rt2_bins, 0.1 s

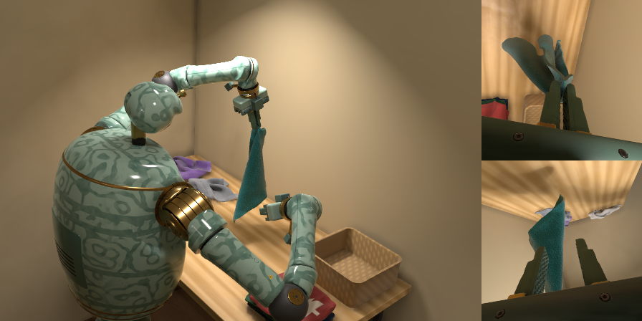R 423 -165 253, 22 84 -50, -97 25 0, 36. L 551 60 432, 32 0 -95, 94 -7 32, 6. Base. Camera -548 -1109 1041, 60 68 -42, 76 -64 6

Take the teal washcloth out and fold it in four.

0 128 128 128 128 128 128 171 127 129 134 126 127 132 239 128 128 128
